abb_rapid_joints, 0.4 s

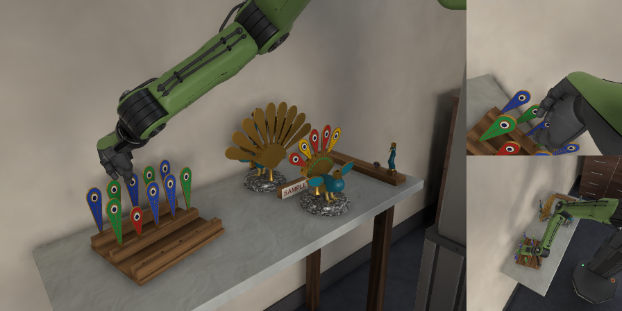R joints -25 56 94 -74 90, 292 -610 996, -15 -29 -95, 33 -92 23, 17, tips 15 31 125, 23 62 125, 6 63 126, -10 40 66. Torso joints 927. Base. Camera 468 145 1317, -49 -79 -37, -84 54 -6
MoveAbsJ [-25.1,56.2,93.6,-74.1,90.0], vmax, fine, tool0;
g_MoveTo 16.9;
Set_thumb [14.7,30.9,124.5];
Set_index [23.4,62.5,125.5];
Set_middle [6.0,63.1,125.6];
Set_ring [-9.8,40.2,65.7];
Set_torso [927.0];
Set_base [0.0,0.0,0.0];

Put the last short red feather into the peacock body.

MoveAbsJ [-15.4,47.5,75.5,-66.5,81.1], vmax, fine, tool0;
g_MoveTo 17.1;
Set_thumb [14.7,30.1,124.6];
Set_index [23.4,62.4,125.5];
Set_middle [6.0,63.2,125.6];
Set_ring [-9.8,40.3,65.7];
